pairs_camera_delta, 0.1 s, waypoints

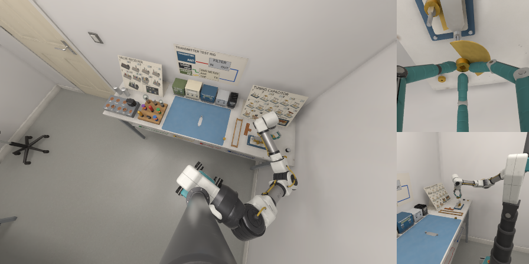R 581 50 1038, 46 45 76, 74 -66 -6, 14, tips 0 -17 199, 13 9 199, -7 4 196. Base. Camera 1104, 0 -36 -93

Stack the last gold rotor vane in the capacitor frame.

position x=-70 y=+17 z=-3 rotation rx=+0.1 ry=+9.5 rz=+25.4 grip=-14 thumb thumb_x=+0 thumb_y=+7 thumb_z=-2 index index_x=-8 index_y=-9 index_z=-3 middle middle_x=+0 middle_y=+0 middle_z=+0 | base forward=+0 left=-1 turn_left=+0.0
